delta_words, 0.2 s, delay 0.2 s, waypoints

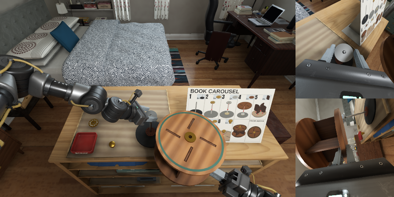R 205 540 176, -82 -1 57, -1 100 1, 12. L 13 544 414, 66 64 39, 52 0 -86, 59. Camera 735, 0 73 69, 100 0 0

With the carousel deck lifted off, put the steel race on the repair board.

R up 2 near 1 tipaway 1 tipleft 1 close 12 L left 52 up 29 away 18 tipaway 0 close 10
